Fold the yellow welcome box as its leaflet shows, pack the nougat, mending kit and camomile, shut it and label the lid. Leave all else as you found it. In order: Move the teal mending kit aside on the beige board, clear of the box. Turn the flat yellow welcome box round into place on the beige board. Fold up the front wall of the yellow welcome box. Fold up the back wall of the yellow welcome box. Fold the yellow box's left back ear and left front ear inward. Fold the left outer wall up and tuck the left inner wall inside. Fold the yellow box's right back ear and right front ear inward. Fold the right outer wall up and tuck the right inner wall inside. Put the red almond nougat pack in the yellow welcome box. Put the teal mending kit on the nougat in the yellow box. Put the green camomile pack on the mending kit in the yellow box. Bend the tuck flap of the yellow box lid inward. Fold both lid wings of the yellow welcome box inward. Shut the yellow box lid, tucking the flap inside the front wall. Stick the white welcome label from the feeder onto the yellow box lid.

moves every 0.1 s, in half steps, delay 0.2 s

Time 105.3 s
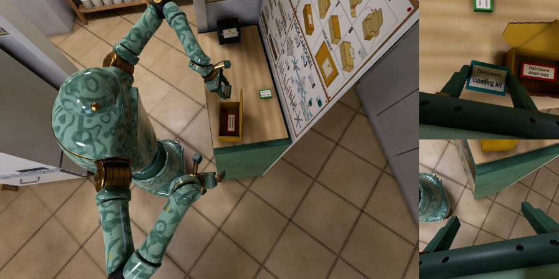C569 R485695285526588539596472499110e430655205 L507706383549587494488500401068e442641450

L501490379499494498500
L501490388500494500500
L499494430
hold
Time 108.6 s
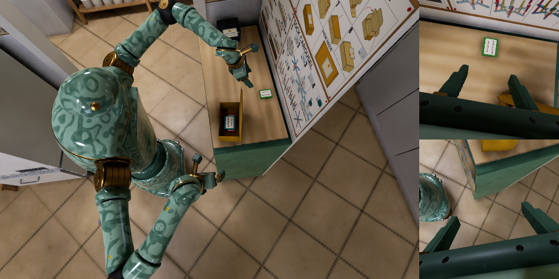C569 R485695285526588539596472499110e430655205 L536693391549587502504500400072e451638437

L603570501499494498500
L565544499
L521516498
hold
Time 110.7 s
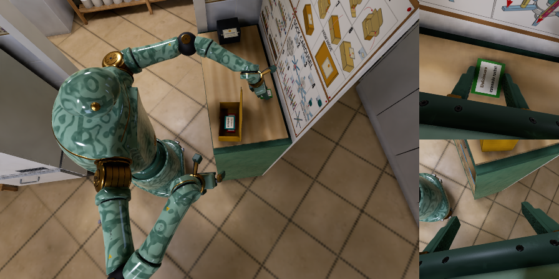C569 R485695285526588539596472499110e430655205 L558724392550587505510500401048e465663418

hold
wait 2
L500446500
L498396501
L488376499
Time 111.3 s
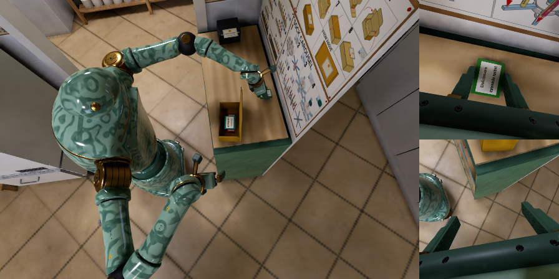C569 R485695285526588539596472499110e430655205 L557724392550587505510500401048e465662418

L474388498
L441416496500500504500
L407440496499498512500
L383456495499498514500
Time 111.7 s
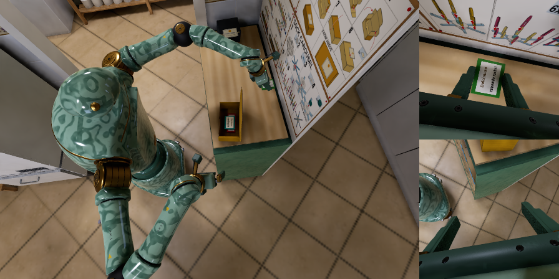C569 R485695285526588539596472499110e430655205 L555701392550586505510500401048e463650421

L376464494499500514500
L374468493499500514500
L374468491499500514500
L386476482499500514500
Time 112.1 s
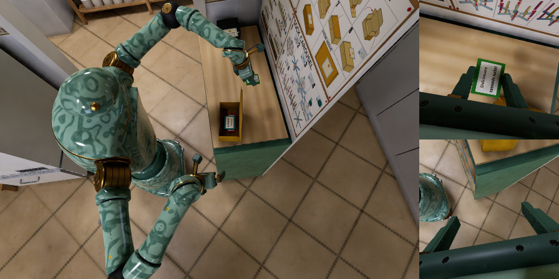C569 R485695285526588539596472499110e430655205 L533691391544590505511500401048e453638433

L403490468499502512500
L438516440499506503500e501488488
L474540414501512493500
L496556395500514487500
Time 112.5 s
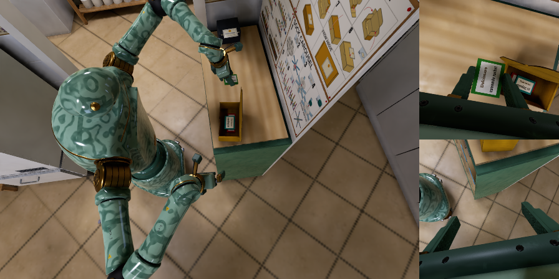C569 R485695285526588539596472499110e430655205 L510685387537593504510500401048e444631441

L503562387499516485500
L505562388499516485500
L505558395499516485500
L503536430
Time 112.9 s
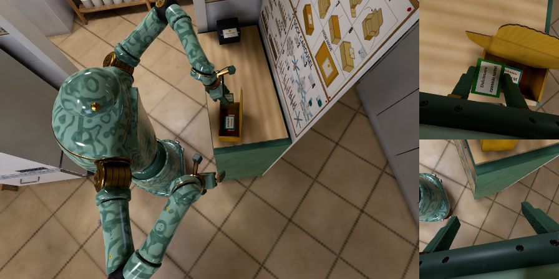C569 R485695285526588539596472499110e430655205 L508698364545589500500501400048e455634426

L499512473498504496500
hold
hold
L504520500
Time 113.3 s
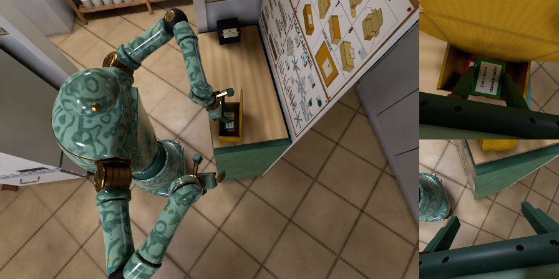C569 R485695285526588539596472499110e430655205 L508704352550587498494501400048e459637419

L509542500
L509552500
L509548500
L506542499
